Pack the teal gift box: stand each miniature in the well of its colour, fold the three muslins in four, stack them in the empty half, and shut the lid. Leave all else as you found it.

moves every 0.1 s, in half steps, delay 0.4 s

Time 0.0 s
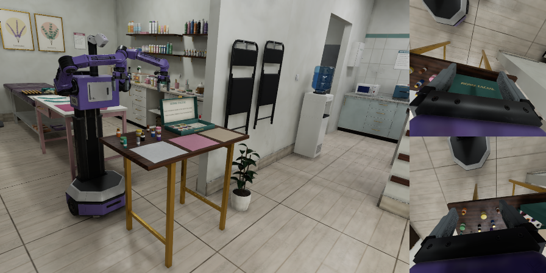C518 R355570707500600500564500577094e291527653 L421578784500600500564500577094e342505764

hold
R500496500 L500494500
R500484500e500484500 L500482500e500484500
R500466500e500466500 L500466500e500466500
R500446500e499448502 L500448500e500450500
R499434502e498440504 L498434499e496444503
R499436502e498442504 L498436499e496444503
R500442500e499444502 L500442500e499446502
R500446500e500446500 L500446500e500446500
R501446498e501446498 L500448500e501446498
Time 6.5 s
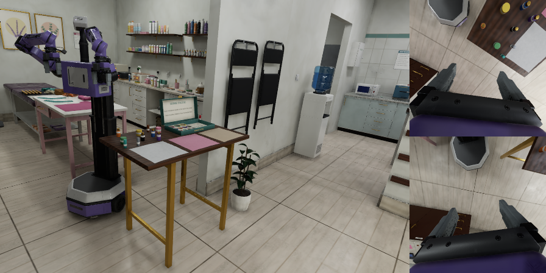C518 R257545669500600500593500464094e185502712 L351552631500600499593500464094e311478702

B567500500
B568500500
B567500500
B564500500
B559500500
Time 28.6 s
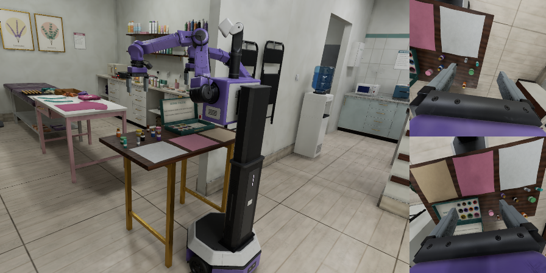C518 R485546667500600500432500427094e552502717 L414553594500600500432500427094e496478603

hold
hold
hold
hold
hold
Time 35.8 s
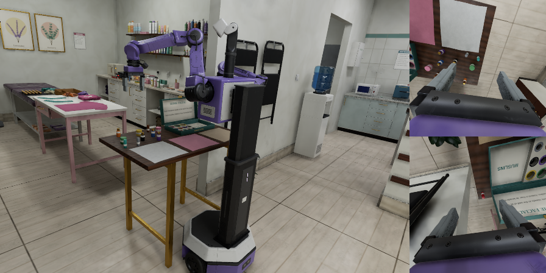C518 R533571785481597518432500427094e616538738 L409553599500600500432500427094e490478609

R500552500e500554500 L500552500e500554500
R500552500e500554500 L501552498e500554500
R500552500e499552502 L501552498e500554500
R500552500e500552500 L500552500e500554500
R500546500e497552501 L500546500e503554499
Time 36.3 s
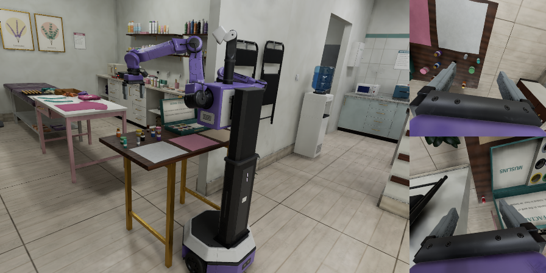C518 R533583785481597518432500427094e616549738 L409565599500600500432500427094e490489609

R500532500e497542501 L500532500e504546497
hold
hold
hold
hold
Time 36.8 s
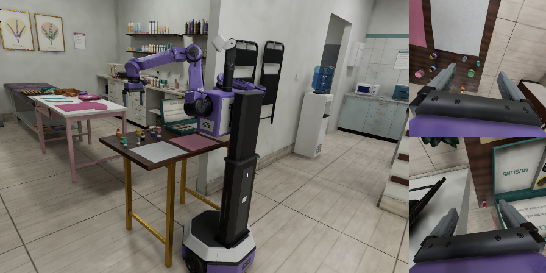C518 R533594785481597518432500427094e616560738 L409576599500600500432500427094e490500609

hold
L499502502
L502508505500500496500
L505520512500502491500e483498493
L510534524500502484500e472498485
L515550535500504475500e458498477
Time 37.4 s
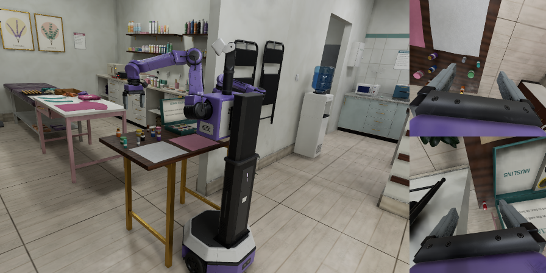C518 R533596785481596518432500427094e616563738 L409578599500600500432500427094e490503609

L523562546501506469500e443500472
L531572557500508462500e429504464
L540576569502510458500e419508457
L548574580501512455500e408516446
L556566587503512456500e403524439
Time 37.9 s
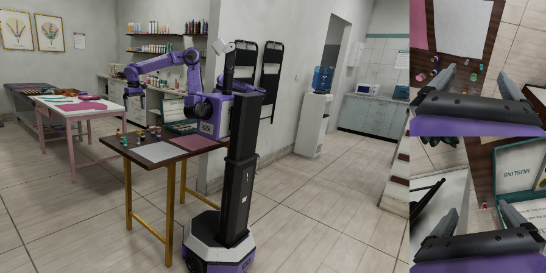C518 R533596785481596518432500427094e616563738 L410582602508600500431505427094e486503607

L557554592505514457500e398534432
L560538596507514461500e395546425
L555520596510514464500e396558419
L550502593512512470500e399568418
L541494581508514481500e405576424
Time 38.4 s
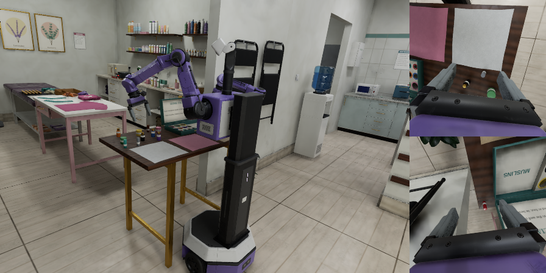C518 R533596785481596518432500427094e616563738 L418597616536593499431526432094e469505598

L526496566502516496500e415580439
L510504553495518513500e427580454
L496508546492516528500e439576470
L479508543494510537500e448572479
L465502545497502544500e456568481
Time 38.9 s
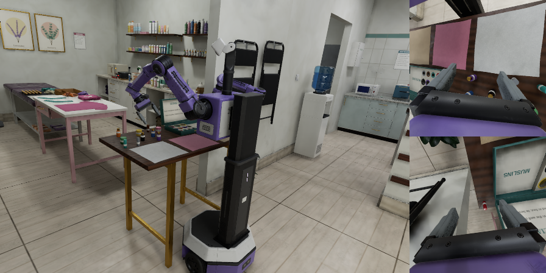C518 R533596785481596518432500427094e616563738 L430602635558582498433546441094e449517583

L451494544503494549500e462564482
L441484543508488552500e467560480
L434476539514482550500e475554480
L429468535516478547500e479550480
L430462528518474543500e484544480
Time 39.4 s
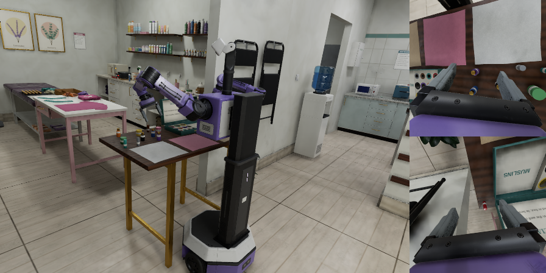C518 R533596785481597518432500427094e616563738 L429603645542590489421530447094e436532576

L434460521519474537500e487538482
L440462515517476532500e492532482
L448468508514478525500e494526486
L460474503510482519500e495520488
L474482502507488513500e498512492
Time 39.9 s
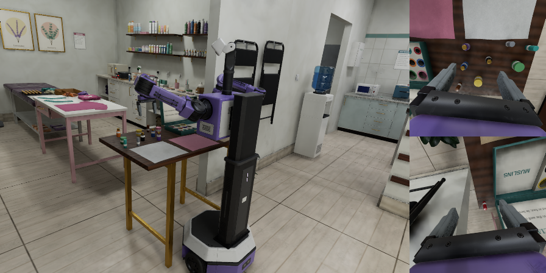C518 R533596785481597518432500427094e616563738 L415598653510600499422507438094e431543572

L487490502505494507500
hold
hold
hold
R492508507500496500496 L497510505
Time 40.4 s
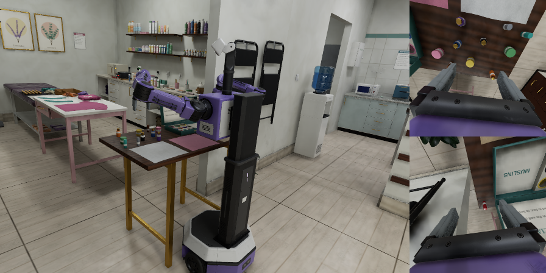C518 R533596785481596518432500427094e616563738 L405591655491599508431500427094e429548570

R482518513502492501500 L494522511502500501495
R463536528503484504495 L490544522504500502500
R447552540503478506495 L485564533504500505495
R432566550503470506495 L482582542506500506500
R425574555505468507495 L478594549505500507495e485534533
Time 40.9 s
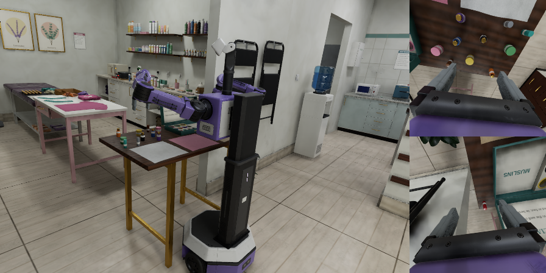C518 R532596786481596518432500426090e615563738 L404592656490599510432500427093e429548569

R420578559507466508495 L477600551507500508500
R420578559506466510495 L477600551507500508495
R424576557506466510495 L478594549508500506500
R430570551506468510495e421524524 L483586545508500506495
R443556542505474507495 L486568535506500506500
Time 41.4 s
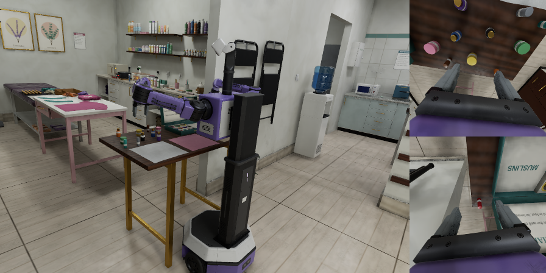C518 R520608794474595515447499415078e607561742 L401606663486598512432500427079e427552574

R459540530504482505495 L491550525504500505495
R477520517503490504495 L494526515
R489508508503496504495
R497502501502498501495
R500500500502500501495
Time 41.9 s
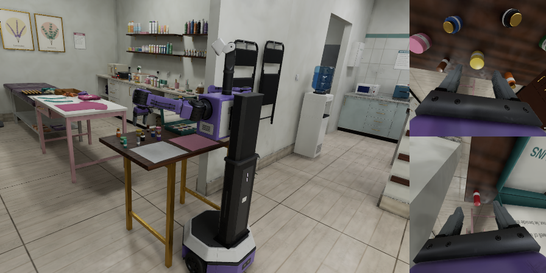C518 R506622805466593511466499406065e592564747 L397624672482597517432500426064e425558581

R500500500500500500495 L500500500
R500498500500500500495 L500500500500500500497
R500498500500500500495
R500498500500500500495
R500500500500500500495
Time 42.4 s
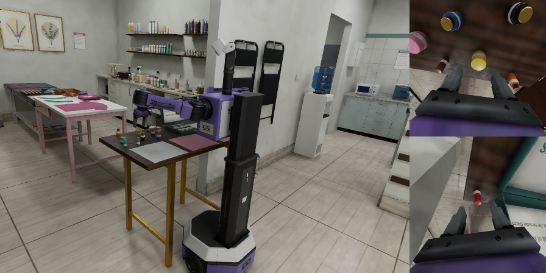C518 R504624806465593512469500405053e588565747 L396626674481597517432500426064e424560583

R500500500500500500497 L500500500
R496508500
R492516502
R492526502500502500500
R492530502
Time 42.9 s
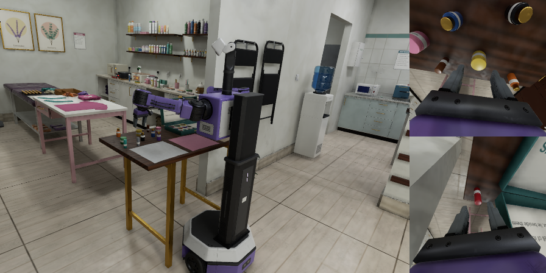C518 R504624806465593511469500405042e588565747 L396626674481597517432500426061e424560583

R495534502
R497532501
R500530500
R500526500
R500520500
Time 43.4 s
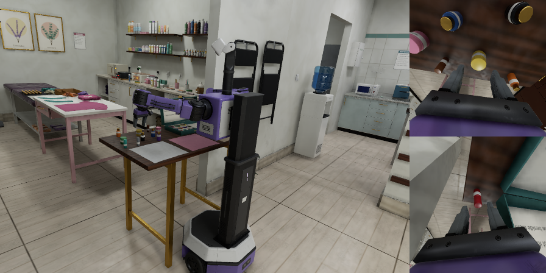C518 R502628807465593512469500405042e587566747 L396626674481597517432500426061e424560583

R500510500
hold
R500500500499500502495
hold
hold
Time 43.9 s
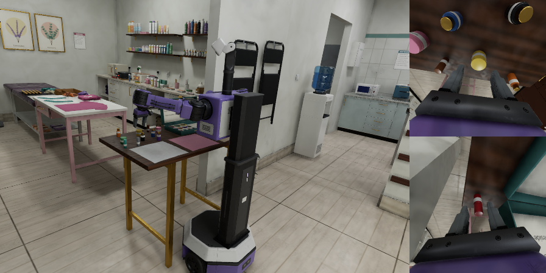C518 R502634807465593512469500405042e585568748 L396626674481597517432500426061e424560583

R500500500500500500495
hold
R501498498500500500495
hold
R500498500500500500495
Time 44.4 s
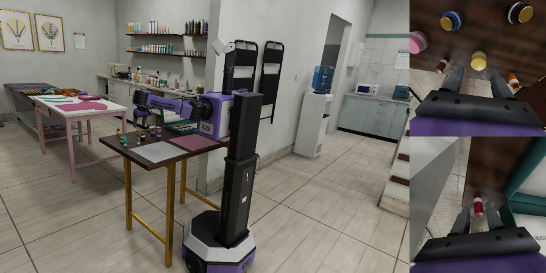C518 R502634807464593511469499405032e585568748 L396626674481597517432500426061e424560583

R500500500
R500500500500500500495
hold
R500500500500500500495
hold
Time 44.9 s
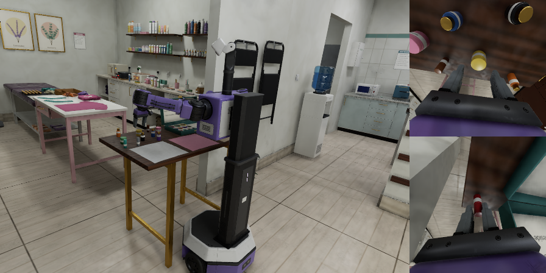C518 R502634807464593511469500405022e586568748 L396626674481597517432500426061e424560583

R500500500
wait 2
R501486498
R503472499
R506448497
R511432492502498501500e522484498
R520426479
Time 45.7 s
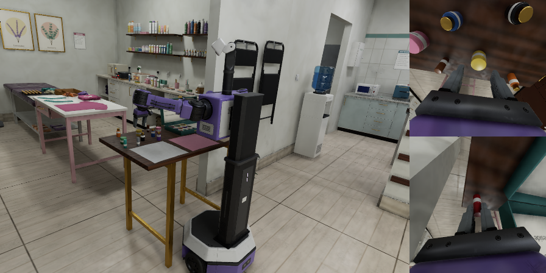C518 R502634807464593511469500405018e585568748 L396626674481597517432500426061e424560583

R534430462
R549446438
R560460418
R549476397
R527484385
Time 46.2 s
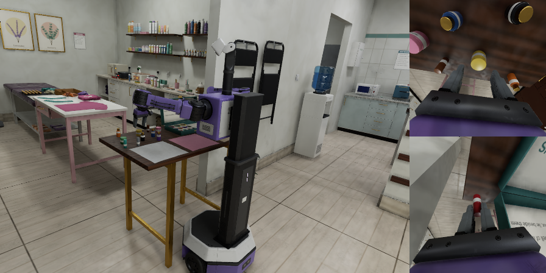C518 R504622805464592512469500405018e589565747 L396626674481597517432500426061e424560583

R492492380
R466498382
R447500383e488498505
R442500385 Le499506497
R439502386498500499500
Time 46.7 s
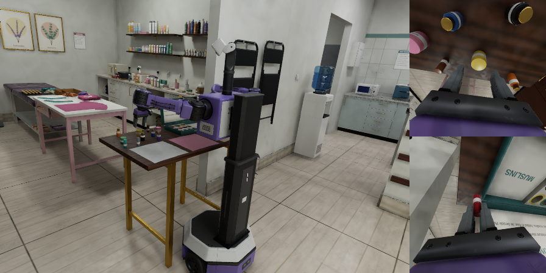C518 R513615787463592513469501405018e607564742 L397626674481597517432500426061e424560583

R441500386
R439500386
R439500386
R438500387
R440500388
